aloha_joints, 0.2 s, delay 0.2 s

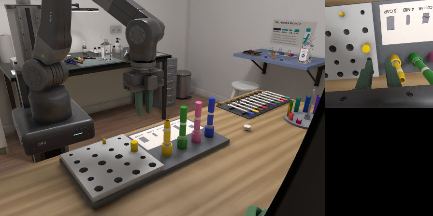R joints -33 28 95 0 58 30, 458 185 163, 0 0 -100, -6 100 0, 22. Torso joints 436. Camera 1061 -174 464, -75 53 -39, 57 82 1
[-0.584, 0.481, 1.651, -0.001, 1.010, 0.525, 0.20, 0.436]

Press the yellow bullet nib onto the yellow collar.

[-0.528, 0.404, 1.938, -0.003, 0.803, 0.471, 0.20, 0.436]
